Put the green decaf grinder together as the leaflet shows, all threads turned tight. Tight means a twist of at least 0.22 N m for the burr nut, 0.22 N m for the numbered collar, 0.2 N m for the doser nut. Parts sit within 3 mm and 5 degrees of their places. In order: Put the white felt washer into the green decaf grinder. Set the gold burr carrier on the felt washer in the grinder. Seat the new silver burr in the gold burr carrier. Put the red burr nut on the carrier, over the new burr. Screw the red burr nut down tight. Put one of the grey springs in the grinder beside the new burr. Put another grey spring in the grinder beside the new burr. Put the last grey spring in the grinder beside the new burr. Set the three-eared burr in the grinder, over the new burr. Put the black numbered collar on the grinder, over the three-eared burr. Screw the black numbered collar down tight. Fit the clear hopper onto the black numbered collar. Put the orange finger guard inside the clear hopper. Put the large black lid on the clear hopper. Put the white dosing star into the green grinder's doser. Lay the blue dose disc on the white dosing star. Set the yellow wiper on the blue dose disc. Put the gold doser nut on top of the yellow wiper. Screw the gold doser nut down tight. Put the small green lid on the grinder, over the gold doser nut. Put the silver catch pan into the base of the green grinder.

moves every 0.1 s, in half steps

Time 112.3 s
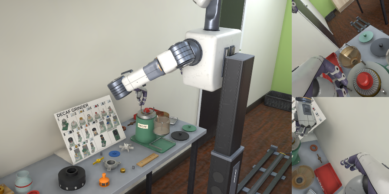C521 R550642741500600500401500515096t515488623i521606624m504606625r487607622l472604602e647626726 L498681695501600500437500422003t515464624i524447625m507444625r490457556l478459551e473622597

L500512500t499492497
L500512500501500502500m499507497
L500512500t499491497
L500512500i499502499
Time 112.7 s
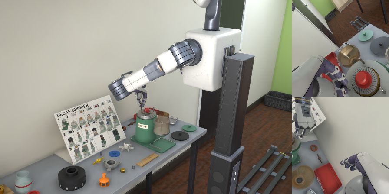C521 R550642741500600500401500515096t515488623i521606624m504606625r487607622l472604602e647626726 L498683695500600500437500422003t515464624i524447625m506445625r490457556l478459551e474623597

L500512500
L500512500
L500512500t499491497m500507496
L500512500
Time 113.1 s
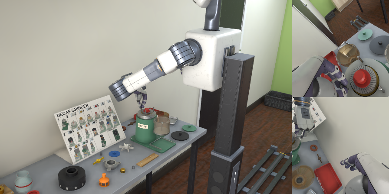C521 R550642741500600500401500515096t515488623i521606624m504606625r487607622l472604602e647626726 L498686695500600500437500422003t515464624i523447625m506445625r490457556l478459551e474624598

L500512500
L500512500
L500508500
L500506500
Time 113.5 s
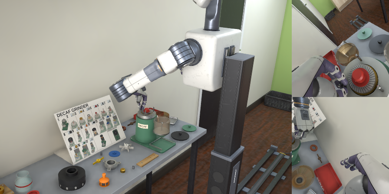C521 R550642741500600500401500515096t515488623i521606624m504606625r487607622l472604602e647626726 L498687695500600500437500422003t515464624i523447625m506445625r490457556l478459551e475625598

L500504500
hold
hold
hold
Lt500495499i500501500m500503499
